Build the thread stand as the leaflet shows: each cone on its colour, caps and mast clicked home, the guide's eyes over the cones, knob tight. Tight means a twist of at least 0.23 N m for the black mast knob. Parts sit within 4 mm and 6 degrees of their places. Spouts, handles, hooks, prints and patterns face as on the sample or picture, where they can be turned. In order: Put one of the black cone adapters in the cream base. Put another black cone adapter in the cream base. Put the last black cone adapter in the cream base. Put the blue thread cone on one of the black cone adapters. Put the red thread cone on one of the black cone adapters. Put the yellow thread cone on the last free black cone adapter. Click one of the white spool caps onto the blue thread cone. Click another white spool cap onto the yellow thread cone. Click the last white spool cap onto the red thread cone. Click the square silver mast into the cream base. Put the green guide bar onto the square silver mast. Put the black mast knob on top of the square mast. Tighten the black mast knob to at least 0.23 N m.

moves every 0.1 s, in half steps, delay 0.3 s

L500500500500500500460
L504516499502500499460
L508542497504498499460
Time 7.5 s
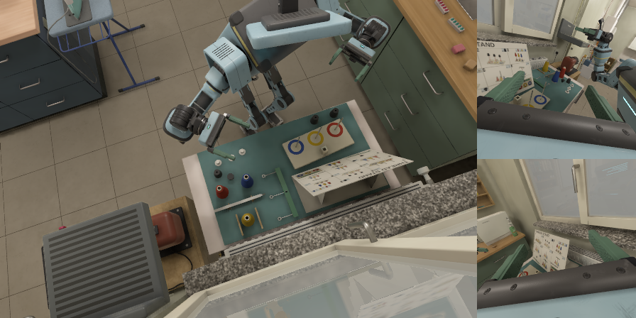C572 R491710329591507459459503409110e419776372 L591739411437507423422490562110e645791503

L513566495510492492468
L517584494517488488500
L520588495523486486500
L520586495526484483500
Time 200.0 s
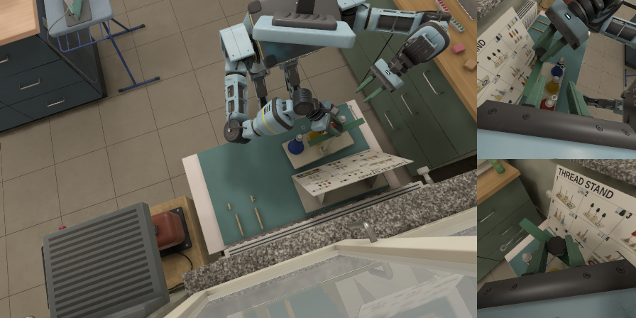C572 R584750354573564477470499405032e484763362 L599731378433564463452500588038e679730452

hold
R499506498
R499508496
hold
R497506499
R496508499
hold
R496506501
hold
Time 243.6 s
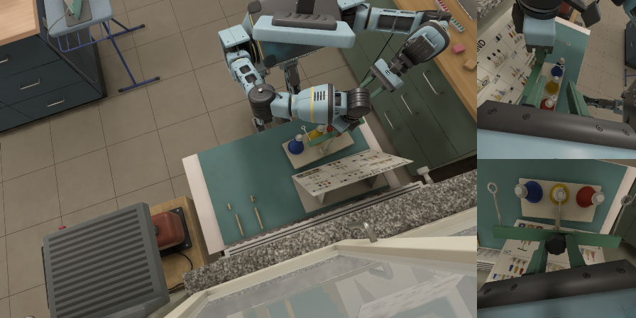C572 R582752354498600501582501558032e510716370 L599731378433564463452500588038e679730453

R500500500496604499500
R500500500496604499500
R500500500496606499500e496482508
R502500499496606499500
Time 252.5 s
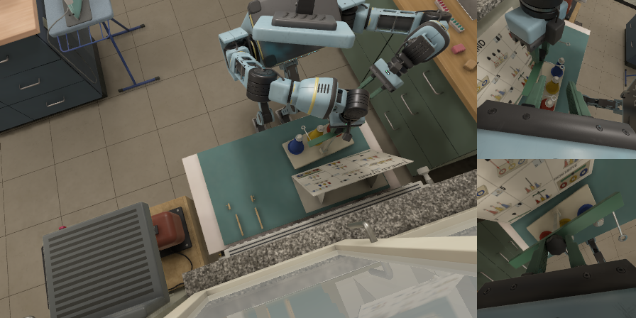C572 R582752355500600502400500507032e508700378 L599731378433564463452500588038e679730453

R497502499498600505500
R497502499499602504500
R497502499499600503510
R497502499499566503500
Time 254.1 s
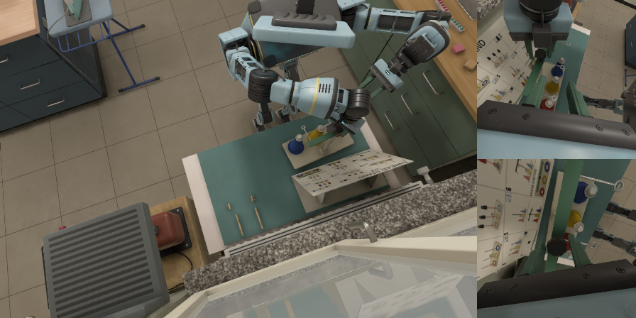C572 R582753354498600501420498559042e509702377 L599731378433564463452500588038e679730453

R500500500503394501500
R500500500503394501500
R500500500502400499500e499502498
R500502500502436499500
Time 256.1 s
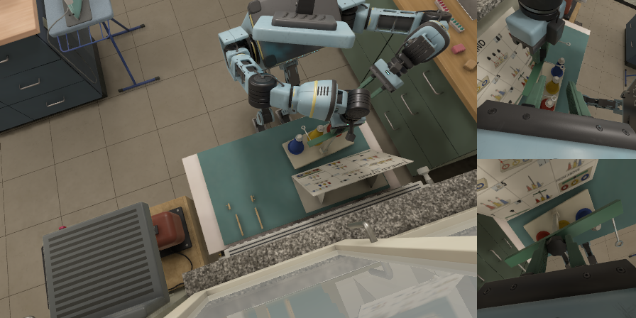C572 R582753354498600501400498497032e509705375 L599731378433564463452500588038e679730453

R500500500496604501500
R500500500496606501500
R500500500494606502500e505474521
R499500498494598502510
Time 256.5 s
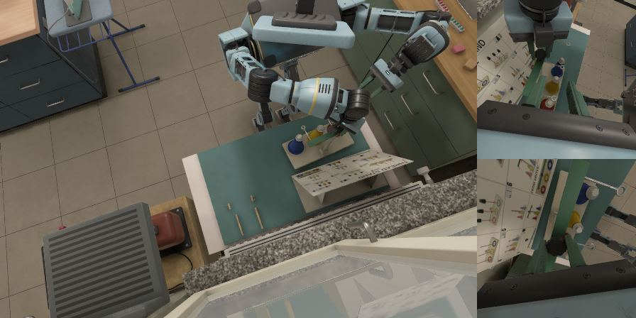C572 R582753354498600502428498569032e509701377 L599731378433564463452500588038e679730453

R501500497496560501500
R501500497496522499500
hold
R498500501498492501500
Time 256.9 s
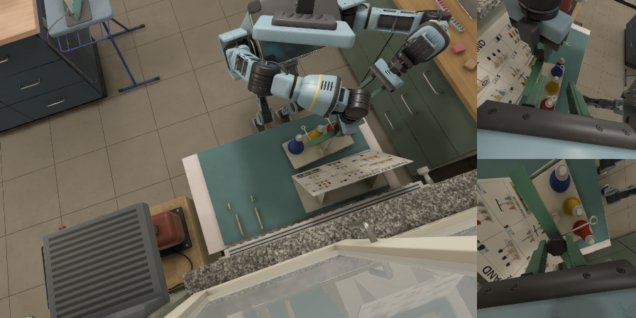C572 R582753354498600502494498600042e510697381 L599731378433564463452500588038e679730453

R500500500501456502500
R500500500503416501500
R500500500502398499500
R500500500502396499500
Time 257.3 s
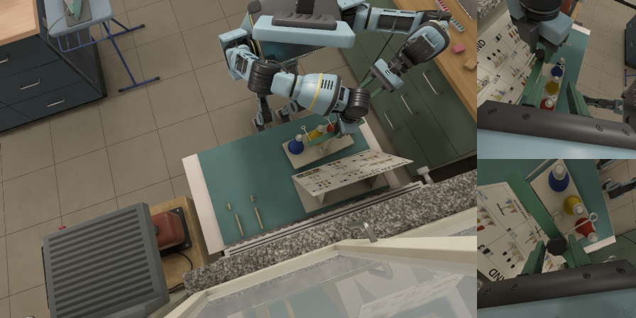C572 R582753354498600500490500599042e510696381 L599731378433564463452500588038e679730453

R500500500503396501500
R500500500503396501500
R502500499503396501500e499514492
R500500500503394501500
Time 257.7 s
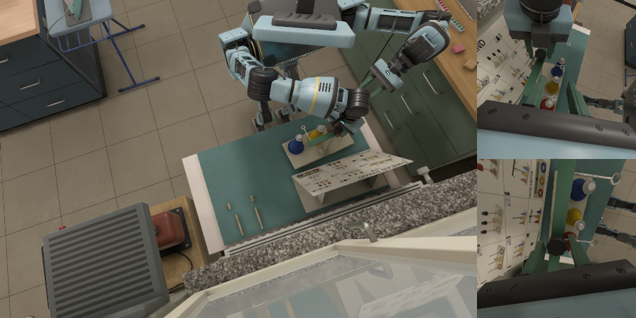C572 R582753354498600501419498559042e509701377 L599731378433564463452500588038e679730453

R500500500502394499500
R500500500502396499500
R500500500503396501500
R500500500503402501500
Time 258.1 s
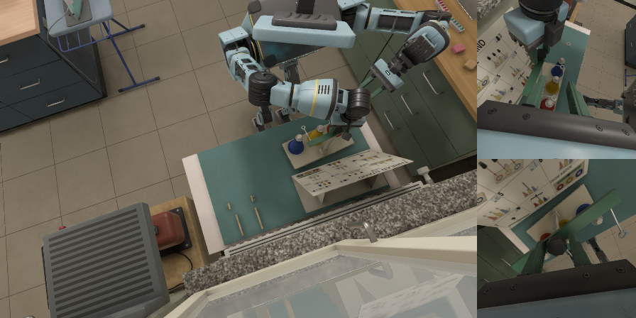C572 R582753354498600501401498484042e508705375 L599731378433564463452500588038e679730453

R500500500500438500500
hold
R500500500500498500500
R500500500500500500460
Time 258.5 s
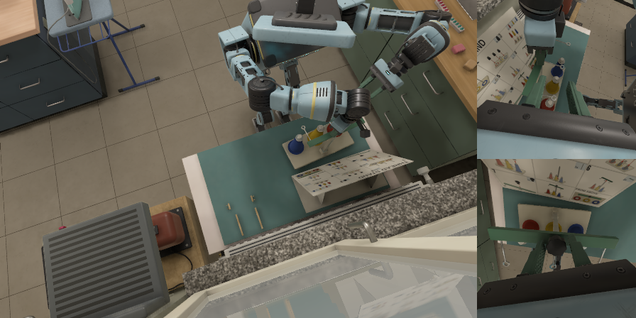C572 R582753354498600501430499429042e509708373 L599731378433564463452500588038e679730453

R500502500500500500460
R500500500500500500460
hold
hold
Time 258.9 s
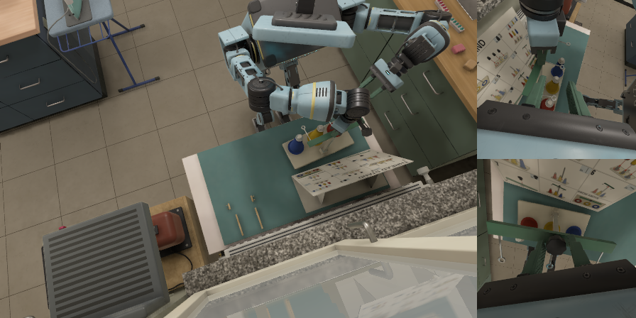C572 R582753354498600500433499426033e508708373 L599731378433564463452500588038e679730453

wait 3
R499500498500544500500
R499500498498588501500e502482512
R500500500497604499500
R499500498497606499500
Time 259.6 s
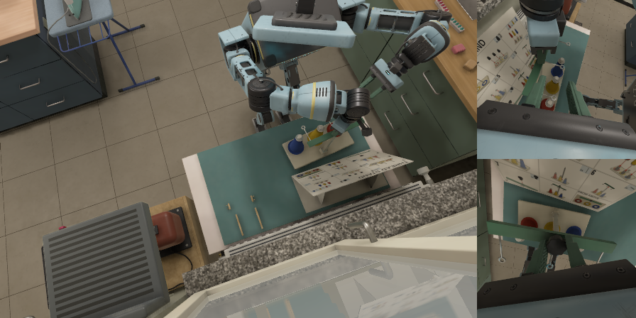C572 R582753354498600500430499429032e508708373 L599731378433564463452500588038e679730453

R499500498496604499500
R499500498496604499500
R499500498496604499500e503476516
R499500498496604499500
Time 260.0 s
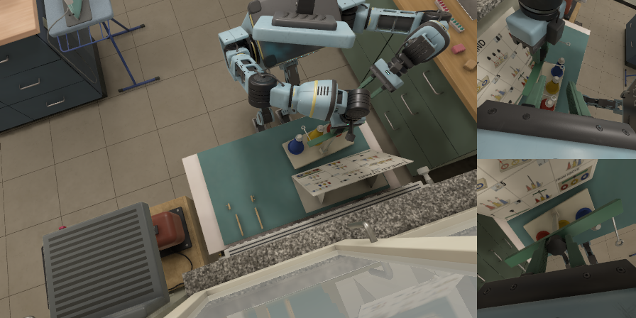C572 R582753354498600502400498498032e509705375 L599731378433564463452500588038e679730453

R499500498494604502500
R499500498494606502500
R499502498494606500500
R499502498494600500510
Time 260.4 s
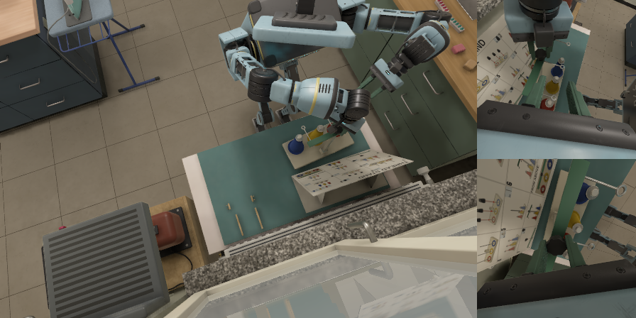C572 R582753354498600502427497569032e509701377 L599731378433564463452500588038e679730453

R500500500500474500500
hold
hold
hold
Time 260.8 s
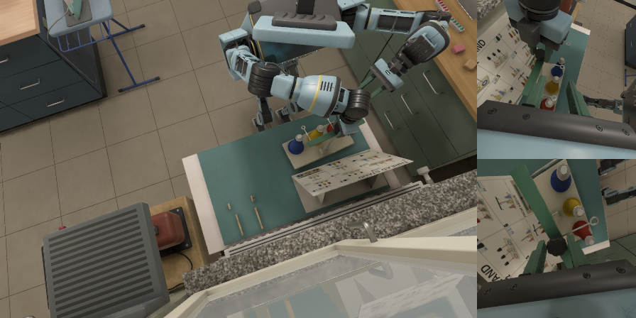C572 R582753354498600502484498599042e510698380 L599731378433564463452500588038e679730453

hold
R500500500500502500460
R500500500500500500460
R500500500500500500464
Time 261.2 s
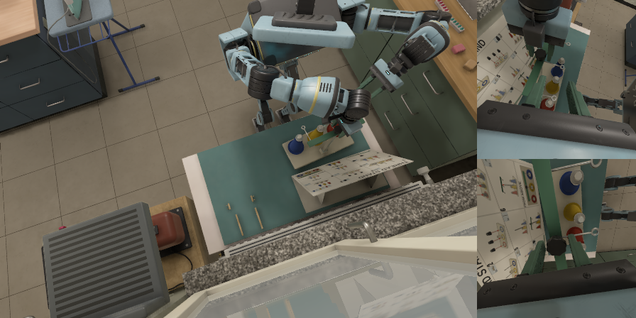C572 R582753355498600502456497590042e510699379 L599731378433564463452500588038e679730453

hold
hold
hold
R500500500500510500500
R500500500500520500500
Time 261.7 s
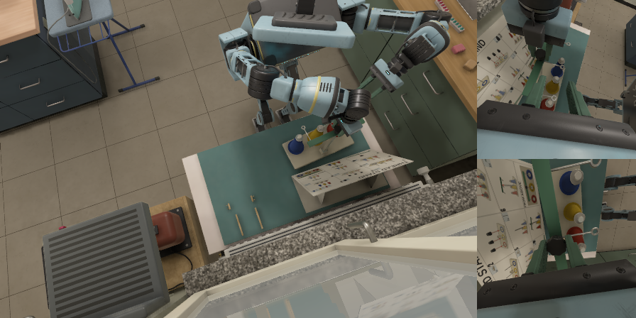C572 R582753354498600502457497590032e510699379 L599731378433564463452500588038e679730453

R500500500500520500500
hold
hold
R498500501501506502512
hold
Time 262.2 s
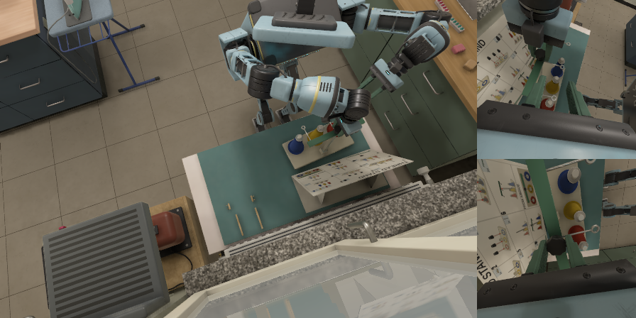C572 R582753354499600502463498593032e509699379 L599731378433564463452500588038e679730453

hold
hold
hold
hold
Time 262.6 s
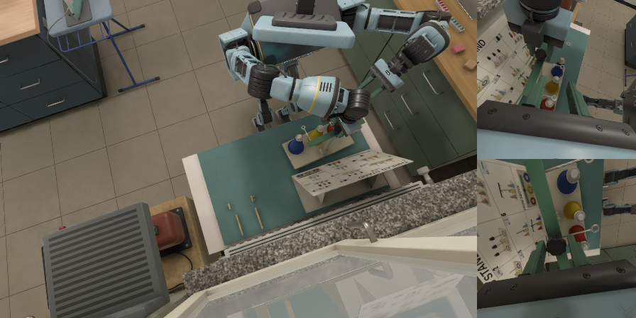C572 R582753354498600502465497594044e509699379 L599731378433564463452500588038e679730453

R499476498500500500526
R494452494
R474442480
R453448462
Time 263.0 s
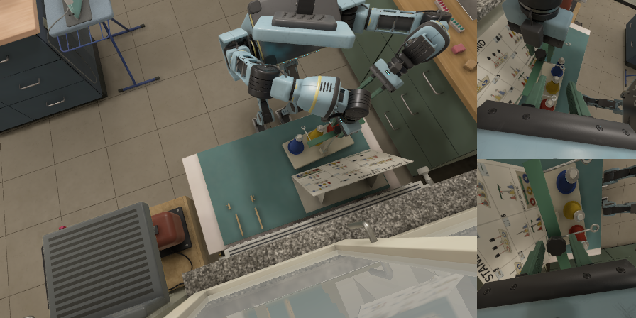C572 R582752354498600502466497594051e510698380 L599731378433564463452500588038e679730453

R435460447
R428476440
R426486441
R431490444
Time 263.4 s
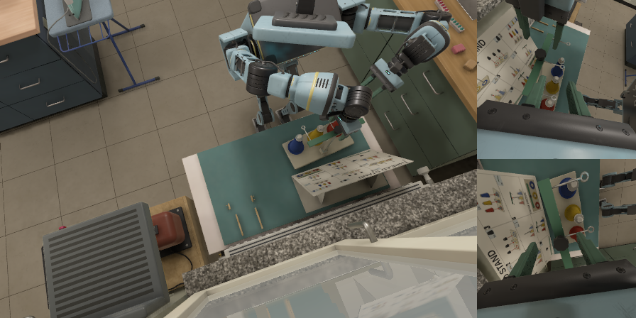C572 R576742350498600502466497594070e507696380 L599731378433564463452500588038e679730453

R440494451e470502494
R455498463
R476498481
hold
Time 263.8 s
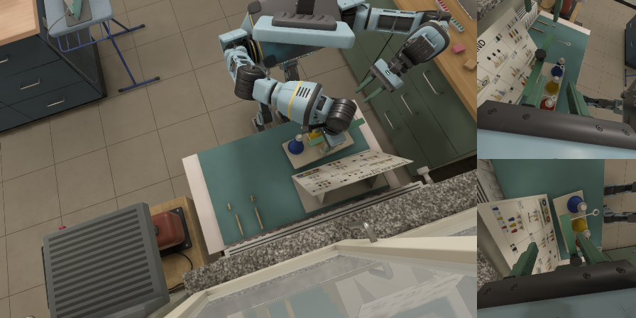C572 R559737336498600502466497594070e496697377 L599731378433564463452500588038e679730453

R500500500
hold
hold
hold
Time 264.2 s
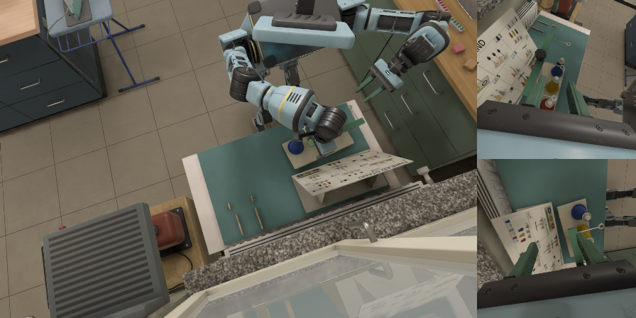C572 R555737332498600502466497594070e495697377 L599731378433564463452500588038e679730453

hold
hold
hold
hold
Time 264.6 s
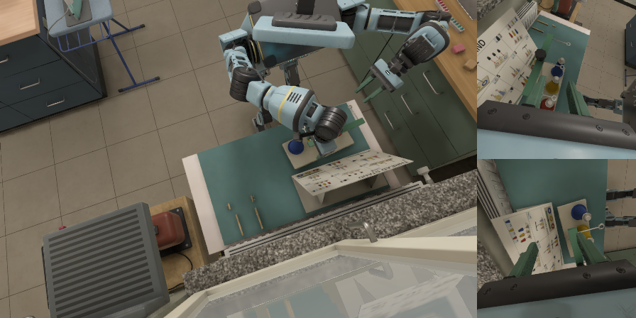C572 R555737332498600502466497594070e495697377 L599731378433564463452500588038e679730453

hold
hold
hold
hold
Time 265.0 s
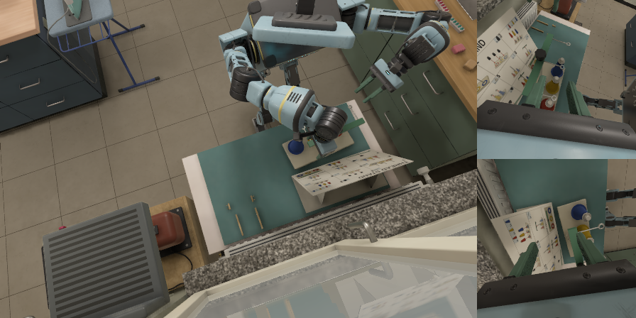C572 R555737332498600502466497594070e495697377 L599731378433564463452500588038e679730453

done
